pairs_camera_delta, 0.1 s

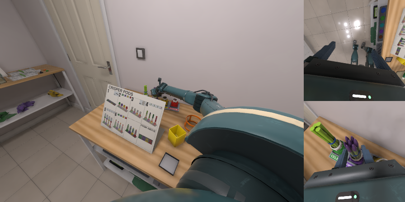R 27 -66 889, -23 10 97, 95 -18 24, 42. L -469 96 183, 0 81 58, 75 -38 53, 110. Base. Head -41 36. Camera 570, 0 -81 -58

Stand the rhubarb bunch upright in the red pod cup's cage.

R: position x=+0 y=-2 z=-1 rotation rx=-0.1 ry=+0.0 rz=+0.0 grip=+2 | base forward=+0 left=+0 turn_left=+0.0 | head pan=-0.1 tilt=+0.0
